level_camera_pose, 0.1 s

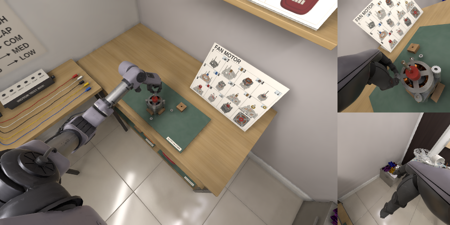R 430 587 -134, 12 94 32, 94 0 -35, 96, tips 15 -12 123, 26 105 124, 5 106 125, -16 106 122, -40 102 103. L -75 732 506, 1 100 0, -93 0 -36, 1, tips 13 -35 124, 21 -58 125, 5 -43 73, -11 -40 65, -27 -38 58. Base. Head 43 63. Camera 833, 0 89 45, 100 0 0
R608647216512594532594500465096t500500500i500500500m500500500r500500500l500500500 L481683377501600500407500464001t500500500i500500500m500500500r500500500l500500500 B500500500 E500500

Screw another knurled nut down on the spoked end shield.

R607647216 L482683377501600500404501471000t506468485i498531482m500500497r500500497l500500498
